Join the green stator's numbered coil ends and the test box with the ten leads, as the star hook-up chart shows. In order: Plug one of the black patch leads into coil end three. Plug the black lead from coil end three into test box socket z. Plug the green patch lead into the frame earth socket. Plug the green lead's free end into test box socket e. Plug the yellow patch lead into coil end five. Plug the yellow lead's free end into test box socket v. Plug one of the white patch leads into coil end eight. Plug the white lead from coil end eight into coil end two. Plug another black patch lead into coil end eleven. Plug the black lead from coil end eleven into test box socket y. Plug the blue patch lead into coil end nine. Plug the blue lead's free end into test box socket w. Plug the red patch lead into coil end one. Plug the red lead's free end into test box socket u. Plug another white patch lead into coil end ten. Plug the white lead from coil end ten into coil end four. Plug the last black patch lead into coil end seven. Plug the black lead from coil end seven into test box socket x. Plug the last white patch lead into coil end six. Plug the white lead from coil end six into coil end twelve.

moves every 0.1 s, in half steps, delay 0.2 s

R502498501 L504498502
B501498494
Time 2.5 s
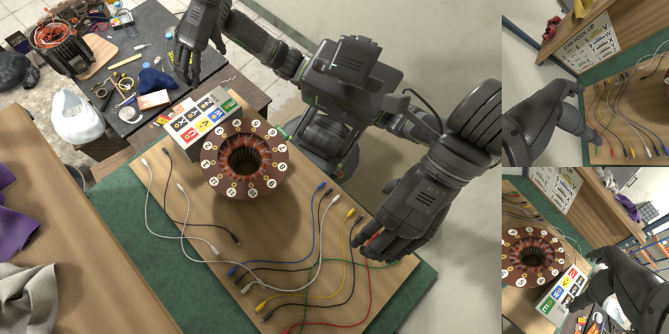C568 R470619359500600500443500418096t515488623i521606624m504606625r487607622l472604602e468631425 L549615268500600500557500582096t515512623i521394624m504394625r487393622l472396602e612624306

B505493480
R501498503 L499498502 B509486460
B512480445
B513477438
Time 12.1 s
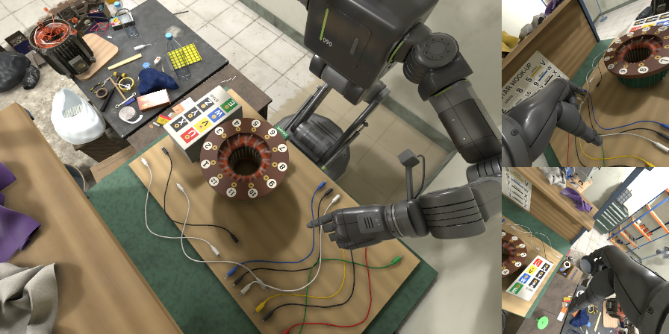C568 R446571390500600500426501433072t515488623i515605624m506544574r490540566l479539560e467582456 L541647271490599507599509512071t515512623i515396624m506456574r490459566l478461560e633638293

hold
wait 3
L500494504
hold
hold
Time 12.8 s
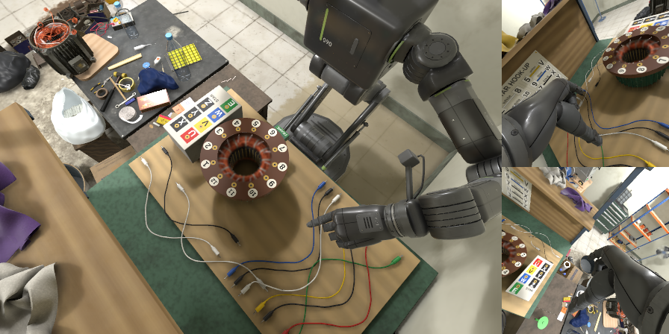C568 R446571390501600500426501433072t515488623i515605624m506544574r490540566l479539560e467582456 L541647272491599508599509511071t515512623i515396624m506456574r490459566l478461560e633638293

hold
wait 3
R505502494499500502500
R513514475501502503500
R524528449500502504500
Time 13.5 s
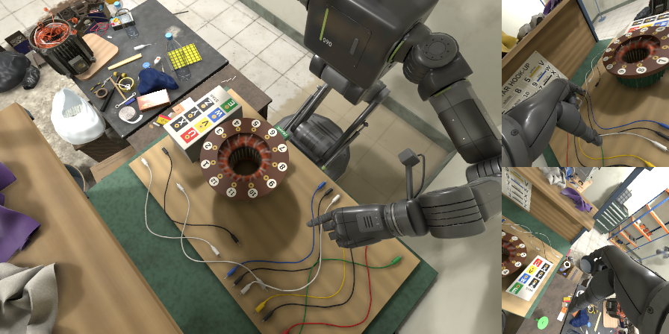C568 R446571390500600500425500433072t515488623i515605624m506544574r490540566l479539560e467582456 L541647272491599508599509511071t515512623i515396624m506456574r490459566l478461560e633638293

R537544425499502506500 L502498501
R552560405498500508500
R570578392496498507500
R591596387493494505500e486534436
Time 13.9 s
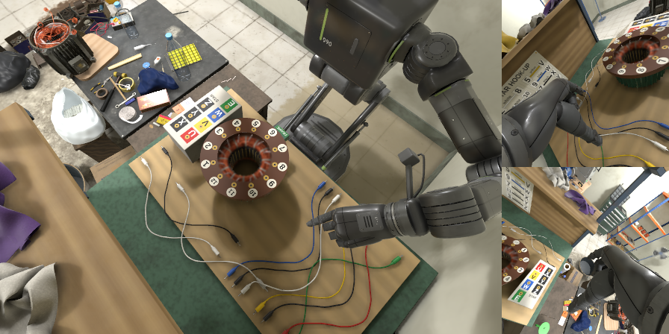C568 R452578378497600500425497434072t515488623i515605624m506544574r490540566l479539560e466584452 L541647272491599508599509511071t515512623i515396624m506456574r490459566l478461560e633638293

R609610390490490502500e485542434
R629622401488484498500e487548430
R646626419484480492500
R659626443485478485500
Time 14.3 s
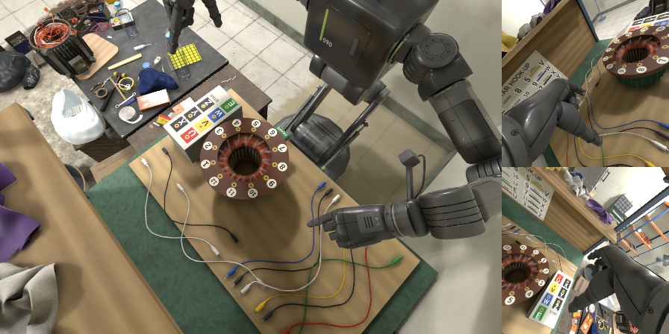C568 R471599355494600495428492431072t515488623i515605624m506544574r490540566l479539560e464590440 L541647272491599508599508511071t515512623i515396624m506456574r490459566l478461560e633638293

R666622467486476479500
R663612491488476476500
R653598510490478472500
R630576523494480472500
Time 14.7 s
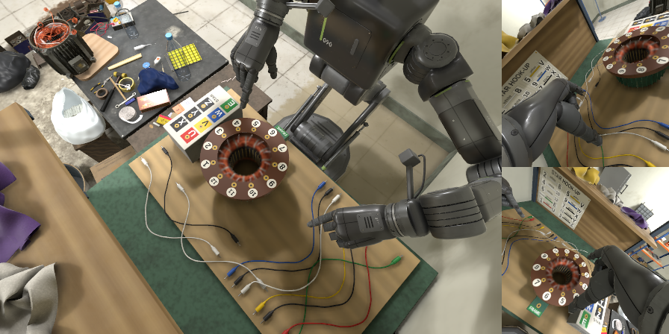C568 R504624343505599485439491421072t515488623i515605624m506544574r490540566l479539560e463600427 L541647272491599508599509511071t515512623i515396624m506456574r490459566l478461560e633638293

R610560531496482473500
R584542530498486478500
R555526524498490486500
R527512514
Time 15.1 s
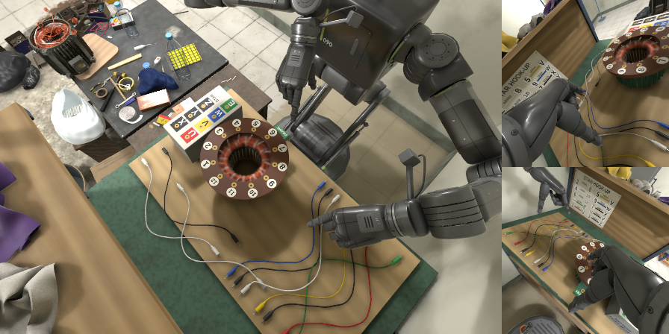C568 R533641348527595483450499413072t515488623i515605624m506544574r490540566l479539560e464611417 L541647272491599508599509511071t515512623i515396624m506456574r490459566l478461560e633638293

hold
hold
hold
hold
R500496504
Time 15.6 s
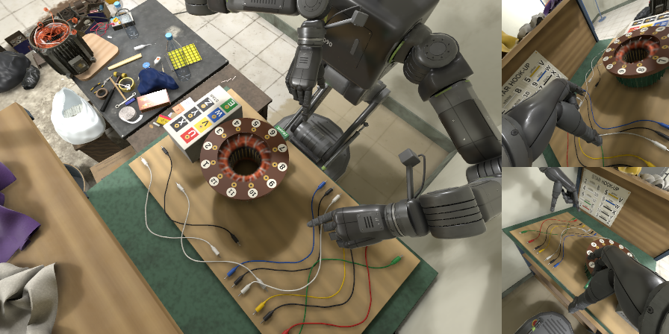C568 R536643350530594484452500412072t515488623i515605624m506544574r490540566l479539560e464612416 L541647272491599508599509511071t515512623i515396624m506456574r490459566l478461560e633638293

R499496506
R499496506
R500496504
hold
hold
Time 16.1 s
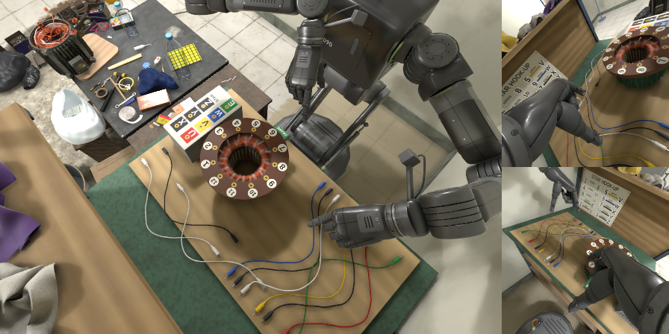C568 R536642350530594484452500412072t515488623i515605624m506544574r490540566l479539560e464612416 L541647272491599508599509511071t515512623i515396624m506456574r490459566l478461560e633638293

hold
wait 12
R502506501t500504501i500495502 L512510495500492500500t500496501i500502500
R504514497i500492502 L524522488499482497500t500490503i500510503m500500499r500500499l501500499
R507518495t500504501 L533530484499476497500t500499500i500502500m500501500r500501500l501500500
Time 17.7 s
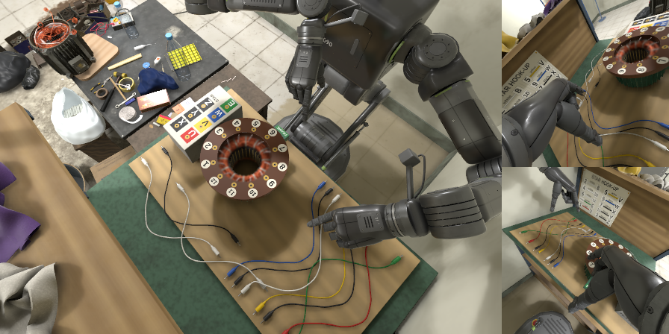C568 R536642350530594484452500412072t515488623i515605624m506544574r490540566l479539560e464612416 L541647272490599508599509511071t515512623i515396624m506456574r490459566l478461560e633638293

R509518496t500507500i500494500 L532530483499476497500t500496500i500501499
R507518495i500496500 L533532481499476497500t500497500i500500499m500500501r500500501
R505518494t500507500i500496500 L533532481499476497500t500492500i500504500
R505520494t500506500i500495500 L534532482499474497500t500495500i500505500
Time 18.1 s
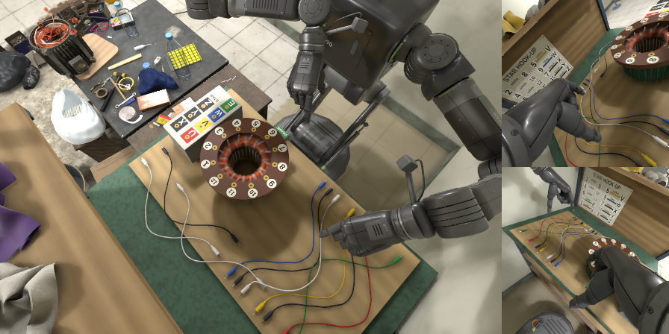C568 R538646349530594484452500412060t515495624i515596626m506544574r490540566l479539560e464614414 L548654268491599506596507527061t515506624i515403625m506457574r490460566l479461560e641638295

R508524493t500506499i500493496 L534534482499474497500t500494500i500507498
R509528491t500506496i500496497 L534534479499474497500t500496499
R510528489t500507492i500495492 L534534479500474496500t500494496i500506493
R510528489i500496492 L534532479498474495500t500492491i500505492
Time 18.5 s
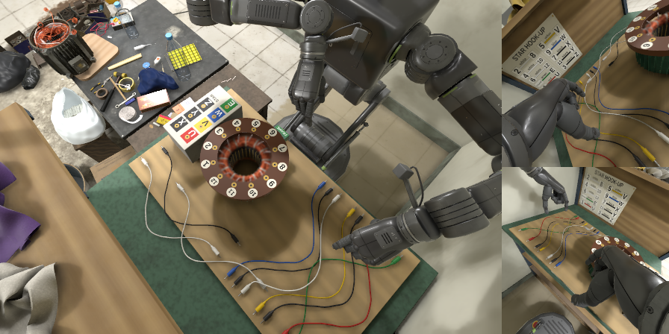C568 R539651347530594484452500412048t515503624i515588624m506544574r490540566l479539560e465616412 L555661263492600504590505544050t515499624i515410625m506456575r490460566l479461560e649636299

R509528491t500505492i500494489 L534534479497474496500t500494490i500506489
R509528491t500505491 L533534481499474497500t500493488
R509528491t501507491i501494493 L535534480499474497500t500494490i500506492
R509526491t501509494 L535534480499474497500t500494493
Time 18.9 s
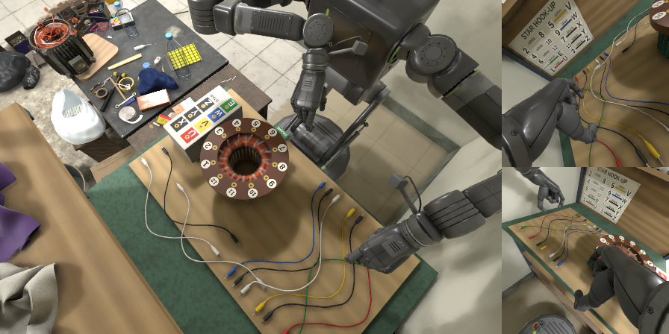C568 R541657344530594484452500412037t516511614i515581613m506544574r490540566l479539560e467620409 L562669258494600502580503560037t516489615i516418614m506456575r490460566l479461560e654633302

R509528491i501494498 L534534479499474497500t501493497i501507497
R507528490t501507499i501493500 L534532479499474497500t501493499i501507499
R507526490t500503500i500495500 L533534481500474496500t501492498i501508497m500500498r500500498l500500498
R506520492t500502500i500495500 L533532481500476496500t500500499i500502500m500500499r500500499l499500500
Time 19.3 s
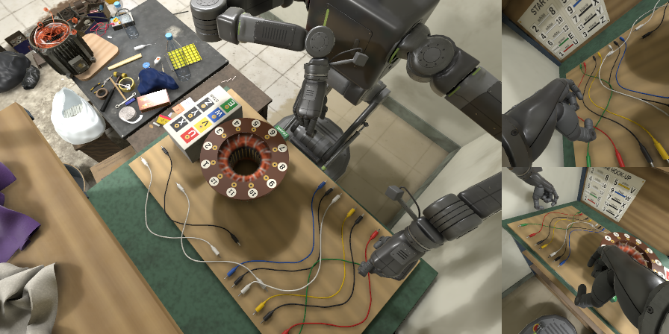C568 R543663342530594484452500412025t517520607i516575608m506544574r490540566l479539560e468623406 L569676254495600501568502574026t516481607i516425608m506456575r490460566l479461560e658631305

R507518495i501496500 L534534479497474496500t500499500i500504501
R505516494t500501500i500497500 L532532478497474496500m500500501r500500501l500500501
R505516496t500503500 L530530482499476497500
R505516496t500502499i500497499r500500499l500500499 L527528483499478497500t500499500i500502499
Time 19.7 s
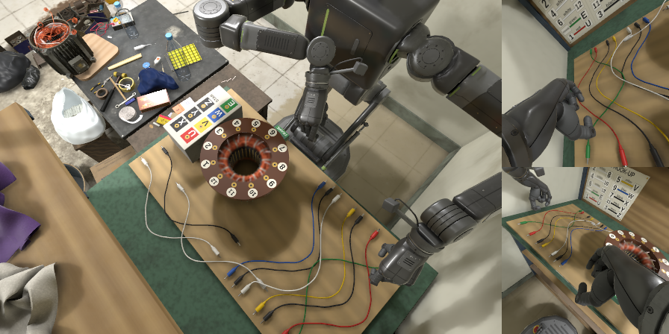C568 R545668340530594484452500412018t517523607i517568608m506544574r490540566l479539560e470626403 L577684248498600500551501586018t517477606i517432608m506456574r490460566l478461560e660629306

R505514496t501507497i502492496m500500497r500500497l500500498 L525526486499482497500t501492498i502508497m500500498r500500498l500499498
Rt500500499i500499499m500499500r500501500l501500500 L515514492499488497500t500499500i500501499m501500500r499500500l501500500
R502502501t500500501i499502501m500500501r500500501 Lt501495499i501504499m500500499r500500499l500500499
Rl500500501 Lt500501501i499496501m500500501r500500501l500500501
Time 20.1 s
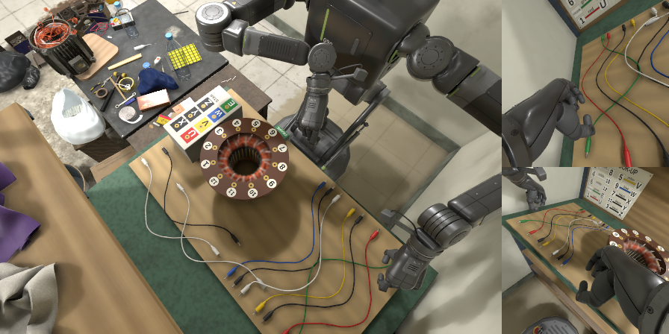C568 R546671338530594484452500412011t517528605i518563606m506544573r490540565l478539559e471628402 L582689245499600500541500591011t517473605i518436606m506456573r490460565l478461559e660629306

hold
Ri500501500 L499498502t500502501i499496501
hold
L496498503500508500500
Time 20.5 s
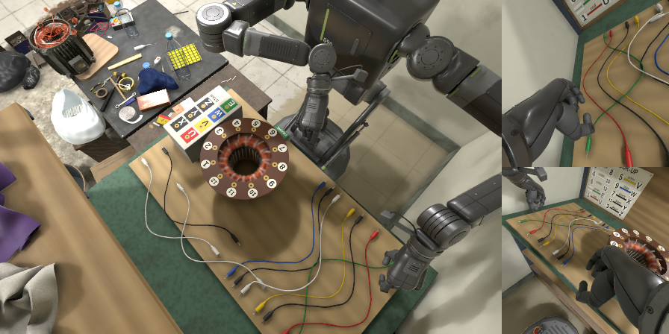C568 R546671338530594484452500412014t517526607i517567608m506544574r490540566l478539560e471628402 L582689245500600500540500592013t517473606i517434607m506457574r490460566l478461559e660630306

L490496502500522500500
L486496502500532500500
L484496501500538500500
L483498502500538500500
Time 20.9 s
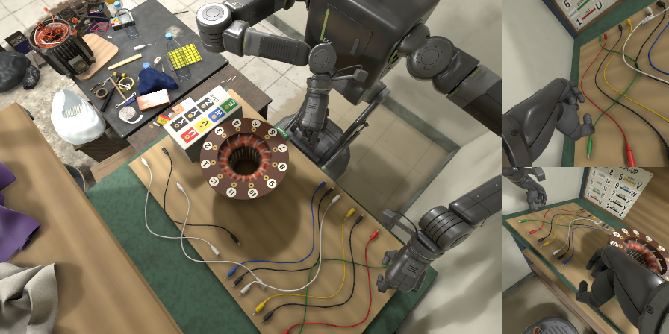C568 R546671338530594484452500412014t517526607i517568608m506544574r490540566l478539560e471628402 L580689245500600500551500586014t517474606i517432608m506457574r490460566l478461560e660630306

L481496501499538502500
L481496501499540502500
L484496501500540500500
L483498502500540500500
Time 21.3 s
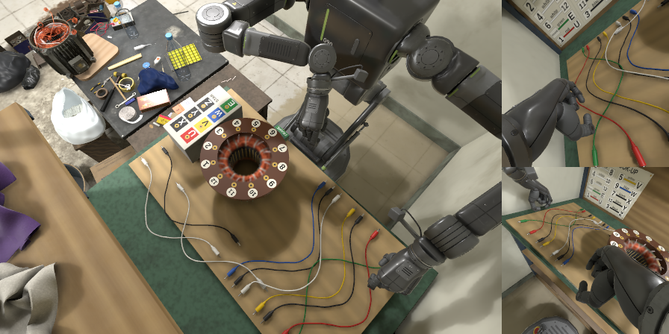C568 R546671338530594484452500412014t517526607i517568608m506544574r490540566l478539560e471628402 L577689245500600500570500571014t517474606i517432608m506457574r490460566l478461560e659631306

L481498501500540500500
L483496502498540499500
L483496502498540499500
L483498502500540500500
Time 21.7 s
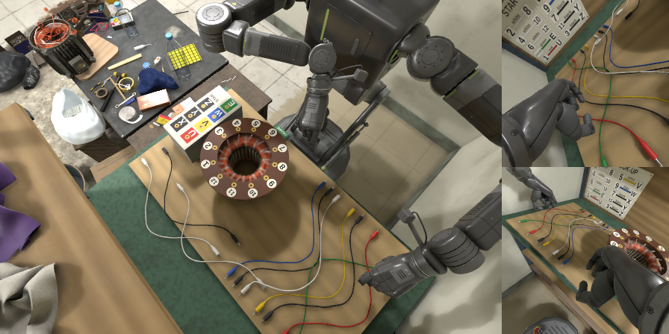C568 R546671338530594484452500412014t517526607i517568608m506544574r490540566l478539560e471628402 L574689245500600500587500549014t517474606i517432608m506457574r490460566l478461560e657634304

L483498502500538500500
L483496502500538500500e470518484
L483496502500540500500
L484498501500540500500
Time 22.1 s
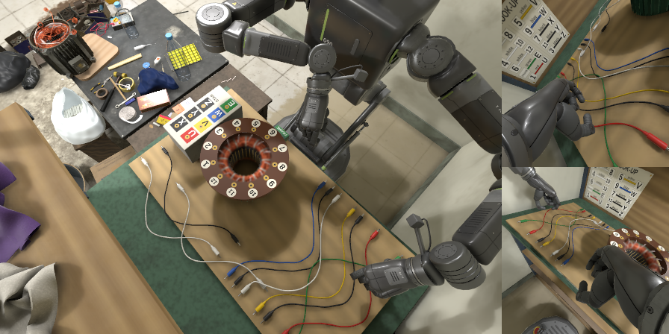C568 R546671338530594484452500412014t517526607i517568608m506544574r490540566l478539560e471628402 L570689245500600500597500523014t517474606i517432608m506457574r490460566l478461560e652638301

L486498502498536499500
L489498503498526499500
L494496503500514500500
hold
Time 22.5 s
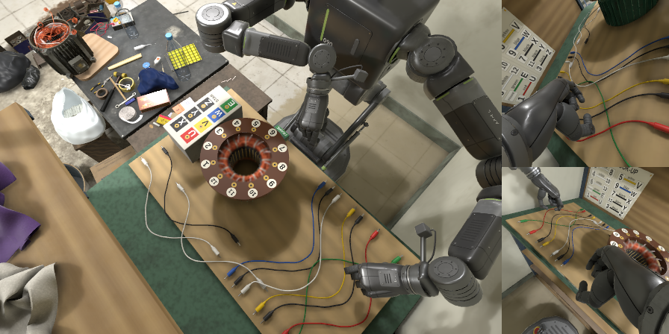C568 R546671338530594484452500412014t517526607i517568608m506544574r490540566l478539560e471628402 L567689245500600500600500496014t517474606i517432608m506457574r490460566l478461560e643643297

hold
hold
R501498503501500498500
R503498504502500496500
R508498506503502490500e500500500
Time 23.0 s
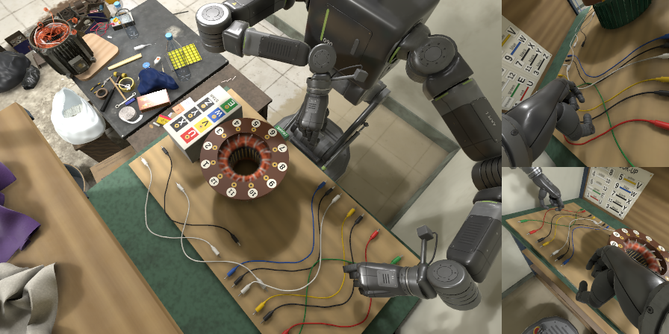C568 R546671338530594484452500412014t517526607i517568608m506544574r490540566l478539560e471628402 L567689245500600500600500493014t517474606i517432608m506457574r490460566l478461560e642643297

R517500511505504482500e500500500 L501498503
R526500516509504473500e495500504
R533498519511506465500e495500506
R540492523514510460500e495500506
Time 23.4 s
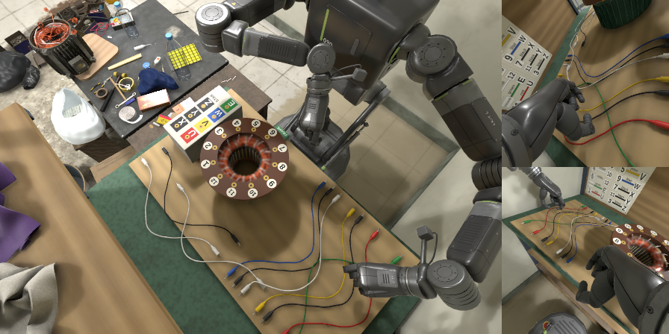C568 R549672340541590487451509413014t517526607i517568608m506544574r490540566l478539560e470629403 L567690245500600500600500493014t517474606i517432608m506457574r490460566l478461560e642643297

R547490527519512451500e494500508
R551482527523514444500e493500510
R552476530526518437500e491502513
R556464531533522429500e490502515
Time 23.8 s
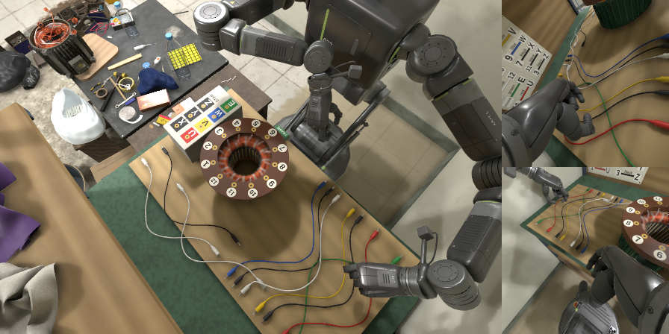C568 R558670344563577492451532419014t517526607i517568608m506544574r490540566l478539560e469629404 L567689245500600500600500493014t517474606i517432608m506457574r490460566l478461560e642643297

R556454531538526423500e490502515
R553440528545530418500e486502518
R546428524552534414500e485502519
R536414517559536409500e487502520
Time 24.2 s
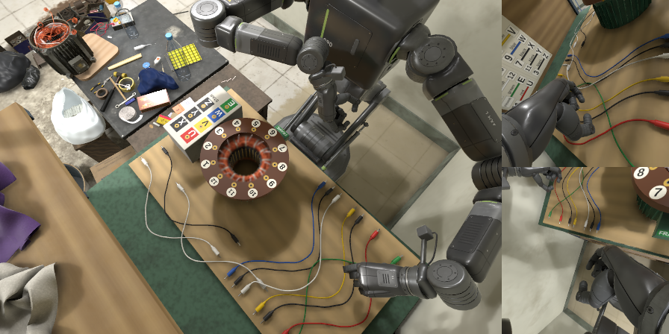C568 R571661350592538493466572439014t517526607i517568608m506544574r490540566l478539560e467629407 L567690245500600500600500493014t517474606i517432608m506457574r490460566l478461560e642643297

R523406508565538406500e490504519
R509398496573538400500e486504522
R491394486576538398500e485504524
R472394476581538393500e487504525
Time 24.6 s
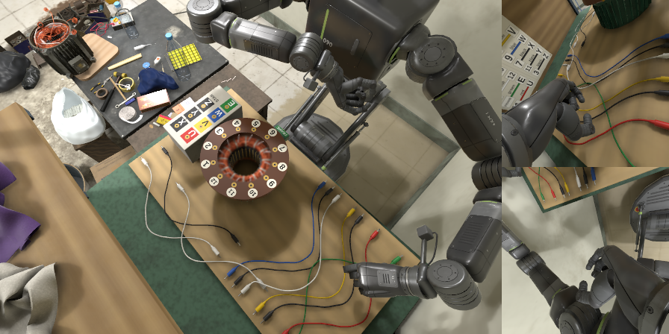C568 R577641351594483471512598482014t517526607i517568608m506544574r490540566l478539560e464629411 L567689245500600500600500493014t517474606i517432608m506457574r490460566l478461560e642643297

R458396469582536392500
R446404465581532393500
R440416464577528396500
R437430465573524400500
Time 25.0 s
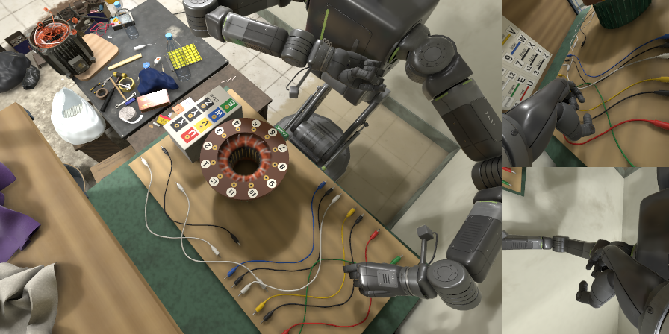C568 R570619344555454430576562519014t517526607i517568608m506544574r490540566l478539560e461628417 L567689245500600500600500493014t517474606i517432608m506457574r490460566l478461560e642643297

R436444467570524406500
R434460470568522409500
R435474473565522410500
R438490476563522414500
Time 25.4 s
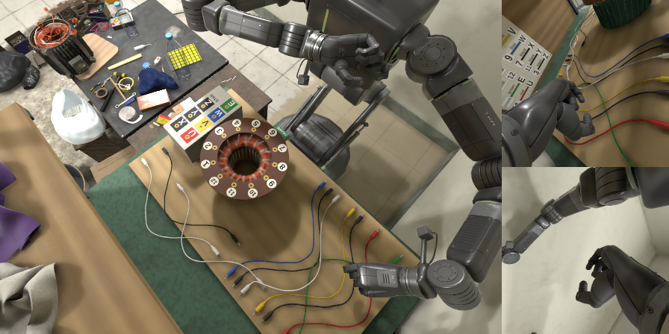C568 R553606334510481402597479514014t517526607i517568608m506544574r490540566l478539560e459625421 L567689245500600500600500493014t517474606i517432608m506457574r490460566l478461560e642643297

R442502481562522417500
R447514486562524420500
R452526493561524422500e503486499
R458534503561526426500e502480501
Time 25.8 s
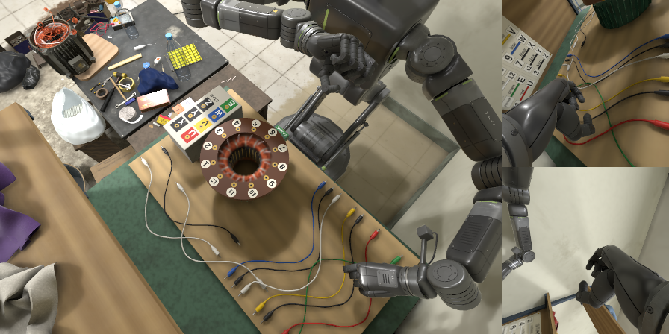C568 R542607329497520402573433484014t517526607i517568608m506544574r490540566l478539560e459625422 L567689245500600500600500493014t517474606i517432608m506457574r490460566l478461560e642643297

R462542512559526431500e501486503
R469546520555528438500e500492500
R474548525554528445500e500490500
R481548533552528448500e503486499
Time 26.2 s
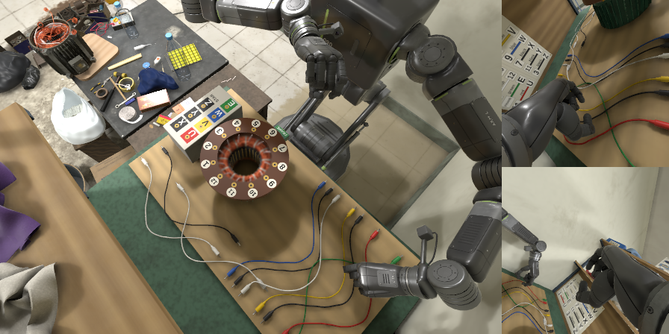C568 R533618331502563423522424438014t517526607i517568608m506544574r490540566l478539560e459622423 L567689245500600500600500493014t517474606i517432608m506457574r490460566l478461560e642643297

R484546539549528454500
R488542544545526461500
R490540545544526467500
R492536545542524472500
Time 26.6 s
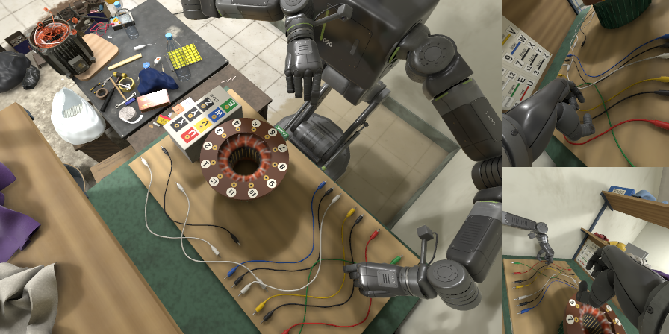C568 R530628338514582445489446417014t517526607i517568608m506544574r490540566l478539560e459621423 L567689245500600500600500493014t517474606i517432608m506457574r490460566l478461560e642643297

R494532546537522477500
R496528546534520479500
R497524544529518484500
R497518539526514489500
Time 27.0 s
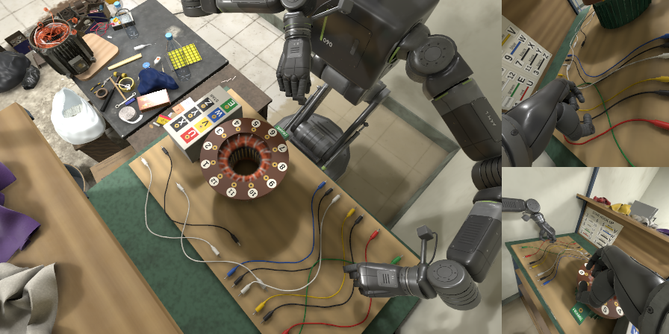C568 R529636347523591466466475409014t517526607i517568608m506544574r490540566l478539560e459620424 L567689245500600500600500493014t517474606i517432608m506457574r490460566l478461560e642643297

R498514535523512491500
R497510528517510493500
R498506521512508495500
R499504515508506497500
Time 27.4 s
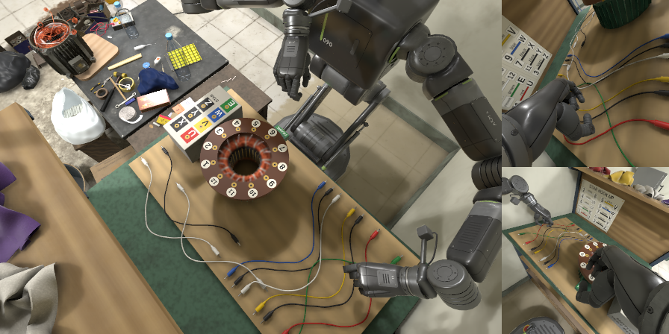C568 R528640356529594481454496411014t517526607i517568608m506544574r490540566l478539560e459618425 L567689245500600500600500493014t517474606i517432608m506457574r490460566l478461560e642643297

R500502509505502498500
hold
hold
hold
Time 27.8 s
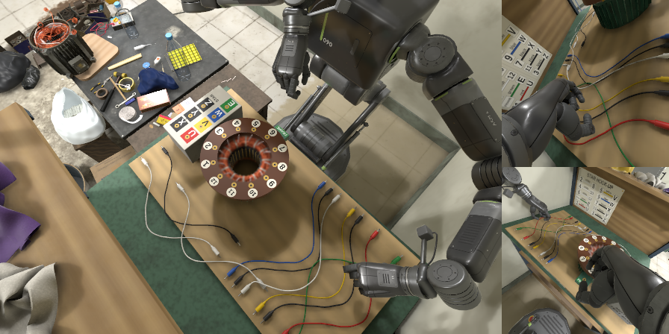C568 R528641358530594484452500412014t517526607i517568608m506544574r490540566l478539560e459618425 L567689245500600500600500493014t517474606i517432608m506457574r490460566l478461560e642643297

L501516503498512499500t500498500i500501500
L503538504498524499500t500496499i500504499m500500499r500500499l501500499
L502554505500532500500t500498500i500502500m500500501r500500501l501500500
L502554505500530500500t500496500i500505500m500500501r500500501
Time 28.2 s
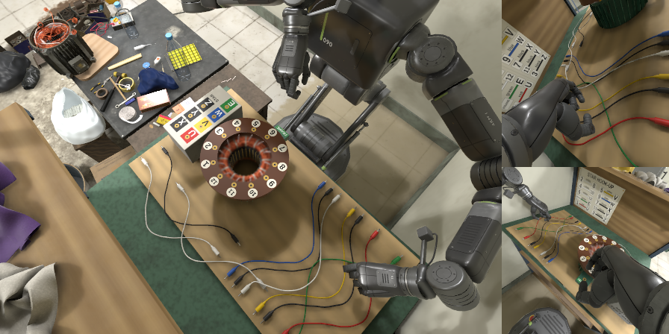C568 R528641358530594484452500412014t517526607i517568608m506544574r490540566l478539560e459618425 L567692245500600500599500488013t517473606i517433608m506457574r490460566l478461560e642644297

L501548503500524500500i500504501m500500501r500500501
L501540503501514498500
L501530503i500501500
L501524503498500499500t501495497i501507496m500500498r500500498l500500499
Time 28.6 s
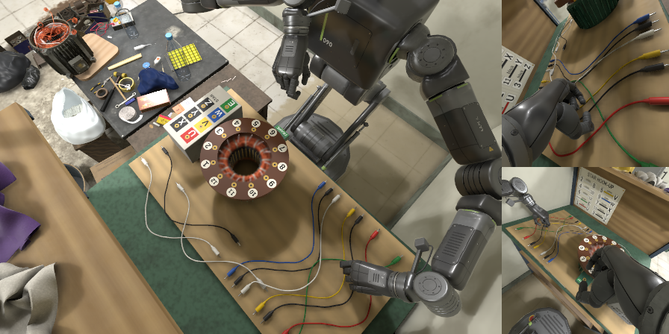C568 R528641357530594484452500412014t517526607i517568608m506544574r490540566l478539560e459618425 L567703245500600500595500470006t517469606i518438608m506457574r490460566l479461560e636649295

L501512503t500501500i500501500m500499500r500500499l500501500
Lt500499499i500503499m500499500l500501500
Lt500502502i500497502m500500501r500500501l500500501
Lt500499501i500501502
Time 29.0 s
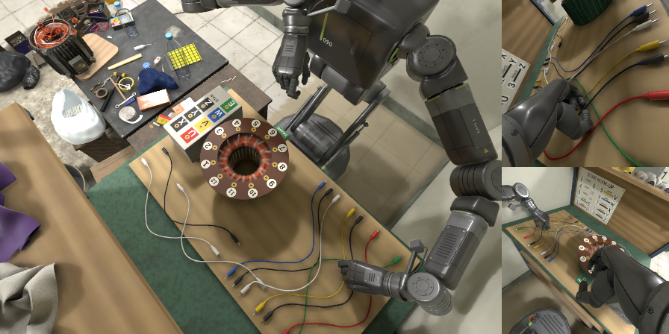C568 R528641358530594484452500412014t517526607i517568608m506544574r490540566l478539560e459618425 L567707245500600500595500469003t518466605i518441606m506456573r490460565l479461559e634651296

Lt500496501i500503502
Li500504501
Lt500496500i500505500
Lt500497500i501505500
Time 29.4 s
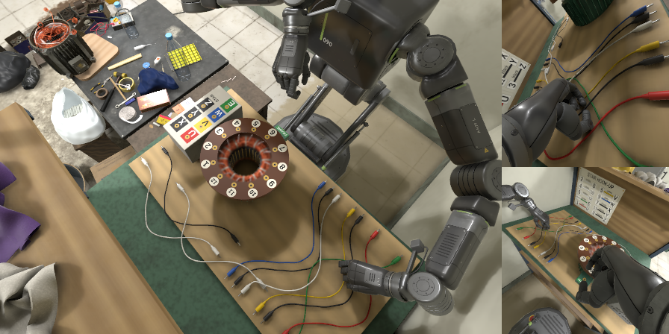C568 R528641358530594484452500412014t517526607i517568608m506544574r490540566l478539560e459618424 L567707245500600500595500469000t517465607i518442608m506457574r490460566l479461560e635651296

Li501505500
Lt500498500i501505500
Lt500496499i500505499
Lt500495499i500505499
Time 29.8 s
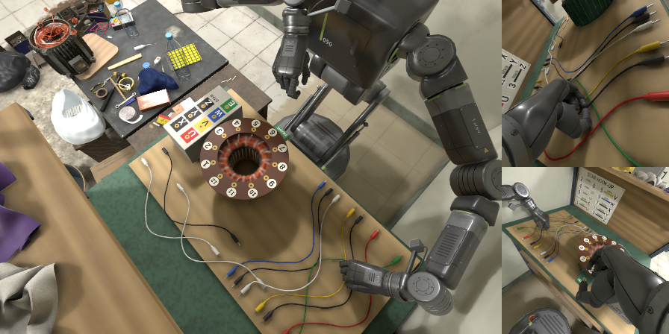C568 R528641358530594484452500412014t517526607i517568608m506544574r490540566l478539560e459618424 L567707245500600500595500469000t518462607i519446608m506457574r490460566l479461560e634651296

Li500500499
Lt501497498i501504498r500500499l500500499
Lt501490494i502510494m500500497r500500497l500500497
Lt502485490i503516490
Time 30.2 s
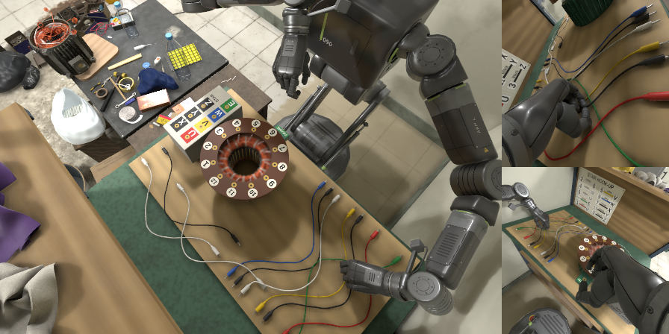C568 R528641358530594484452500412014t517526607i517568608m506544574r490540566l478539560e459618424 L567707245500600500595500469000t518460607i519447608m506457574r490460566l479461560e635651296

Lt502484489i503516489m500500497r500500497l501500497
Lm500500497r500500497l501499497
Lt502485490m500500497r500500497
Lm500500497r500500497l500499498
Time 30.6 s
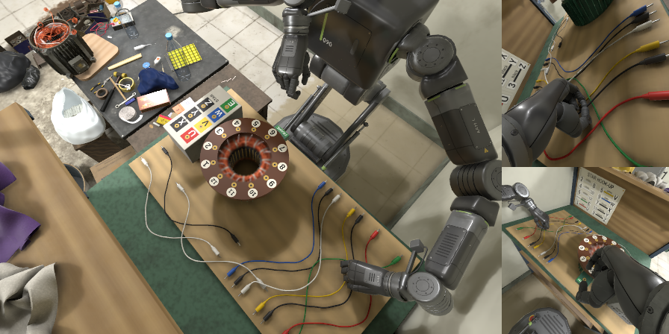C568 R528641358530594484452500412014t517526607i517568608m506544574r490540566l478539560e459618424 L567707245500600500595500469000t518458606i520449607m507457571r490460563l479461557e634651296

Lm500500497r500500497l500500498
Lm500500497l500500498
R502500501 L502498501m500500497r500499498l500499498
R511514492 L502486501m500500497l500499498
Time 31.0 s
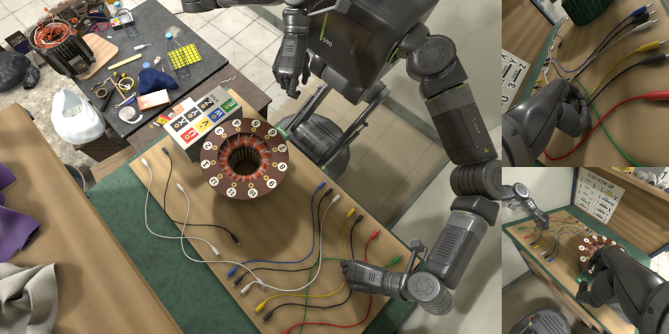C568 R528641358530594484452500412014t517526607i517568608m506544574r490540566l478539560e459618424 L567707245500600500595500469000t518458606i520449607m507456567r491460559l479460554e635651296

R520534479 L501468503500500500500i503515490m500499498r499499498
R530552468 L496446512m500499498r499499499l500499499
R536562462 L489432521501500503500m500499499r499499499e521472502
R540568458 L480418539503498508500r500498499e531468505
